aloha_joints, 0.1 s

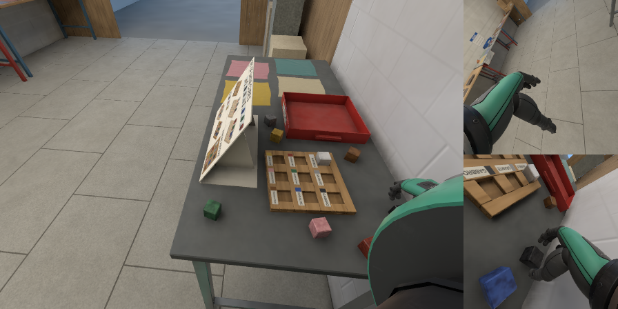R joints -42 22 56 111 45 -56 -21, 184 -631 45, -11 -23 -97, 94 -34 -2, 66, tips 15 6 124, 24 87 125, 6 87 125, -10 41 66, -21 39 60. L joints 14 63 24 112 66 -95 9, 431 444 332, 0 0 -100, -100 0 0, 96, tips 15 12 123, 21 -106 124, 4 -106 125, -13 -107 122, -28 -104 102. Torso joints 331. Base. Head -25 42. Camera 96 -35 572, 64 -31 -70, -42 -91 2
[0.245, 1.091, 0.412, 1.955, 1.144, -1.660, 0.163, 1.00, 0.015, 0.012, 0.123, 0.021, -0.106, 0.124, 0.004, -0.106, 0.125, -0.013, -0.107, 0.122, -0.028, -0.104, 0.102, -0.737, 0.379, 0.981, 1.932, 0.788, -0.976, -0.368, 0.69, 0.015, 0.006, 0.124, 0.024, 0.087, 0.125, 0.006, 0.087, 0.125, -0.010, 0.041, 0.066, -0.021, 0.039, 0.060, 0.331, 0.000, 0.000, 0.000, -0.437, 0.733]

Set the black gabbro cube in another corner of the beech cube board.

[0.245, 1.091, 0.413, 1.955, 1.144, -1.660, 0.162, 1.00, 0.015, 0.012, 0.123, 0.021, -0.106, 0.124, 0.004, -0.106, 0.125, -0.013, -0.107, 0.122, -0.028, -0.104, 0.102, -0.720, 0.373, 0.953, 1.887, 0.779, -0.930, -0.390, 0.69, 0.015, 0.006, 0.124, 0.024, 0.087, 0.125, 0.006, 0.087, 0.125, -0.010, 0.041, 0.066, -0.021, 0.039, 0.060, 0.331, 0.000, 0.000, 0.000, -0.437, 0.733]
